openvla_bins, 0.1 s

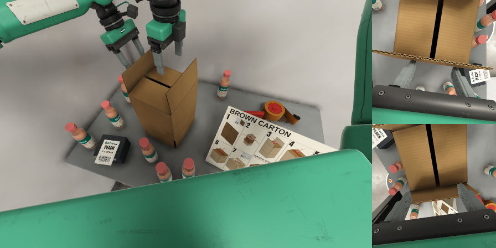R -49 -193 478, -2 51 86, 49 -74 46, 90. L -180 -226 575, 32 64 70, -51 74 -44, 69. Base. Head -10 58. Camera 748, 0 -52 -85

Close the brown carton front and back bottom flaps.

128 131 138 128 128 128 209 127 127 130 128 128 128 161 128 128 128 128 128
